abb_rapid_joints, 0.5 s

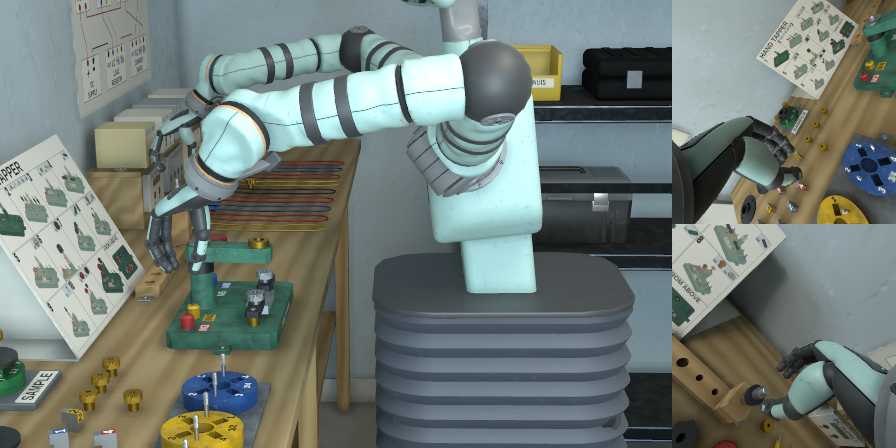R joints 86 84 -79 97 94 -61 57, 578 -355 172, 0 0 -100, 100 0 0, 40, tips 13 13 105, 20 66 105, 5 66 105. L joints 60 124 -62 113 137 -48 -6, 403 453 218, 0 0 -100, -94 34 0, 19, tips 13 -24 105, 20 -55 105, 5 -55 105. Torso joints 253. Base. Camera 127 1760 617, 6 -96 -26, -100 -6 -1
T_ROB_R: MoveAbsJ [85.8,83.7,-79.2,96.7,93.7,-60.8,56.7], vmax, fine, tool0;
T_ROB_R: g_MoveTo 40.0;
T_ROB_R: Set_thumb [12.7,13.1,104.6];
T_ROB_R: Set_index [20.0,65.7,105.5];
T_ROB_R: Set_middle [5.2,65.7,105.4];
T_ROB_L: MoveAbsJ [60.3,123.6,-62.2,113.4,137.5,-48.1,-6.3], vmax, fine, tool0;
T_ROB_L: g_MoveTo 18.7;
T_ROB_L: Set_thumb [12.5,-23.9,104.6];
T_ROB_L: Set_index [20.1,-55.4,105.2];
T_ROB_L: Set_middle [5.3,-54.9,105.0];
Set_torso [253.5];
Set_base [0.0,0.0,0.0];

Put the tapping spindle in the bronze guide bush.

T_ROB_R: MoveAbsJ [83.8,83.2,-79.5,97.2,90.9,-58.7,57.8], vmax, fine, tool0;
T_ROB_R: g_MoveTo 40.2;
T_ROB_R: Set_thumb [12.9,12.6,104.6];
T_ROB_R: Set_index [20.0,65.1,105.4];
T_ROB_R: Set_middle [5.2,64.9,105.4];
T_ROB_L: g_MoveTo 19.4;
T_ROB_L: Set_thumb [12.4,-23.1,104.4];
T_ROB_L: Set_index [20.1,-55.6,105.3];
T_ROB_L: Set_middle [5.2,-54.7,104.6];
Set_base [0.1,0.1,0.0];
